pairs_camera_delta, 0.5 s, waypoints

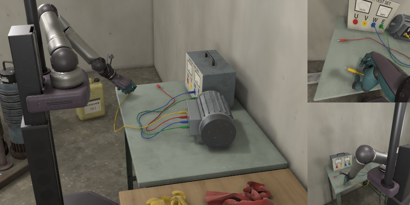R -146 -63 2245, 12 64 76, 96 11 -25, 16, tips 17 25 106, 17 69 107, 6 43 74, -10 40 66, -22 39 60. Base. Camera 1010, -2 -89 -46

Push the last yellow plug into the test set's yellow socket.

position x=+16 y=+15 z=+26 rotation rx=+0.1 ry=+0.2 rz=-0.3 grip=-9 thumb thumb_x=+0 thumb_y=+5 thumb_z=+0 index index_x=+0 index_y=-9 index_z=+0 middle middle_x=+0 middle_y=+0 middle_z=+0 ring ring_x=+0 ring_y=+0 ring_z=-1 little little_x=+0 little_y=+0 little_z=+0 | base forward=+0 left=+0 turn_left=+0.0
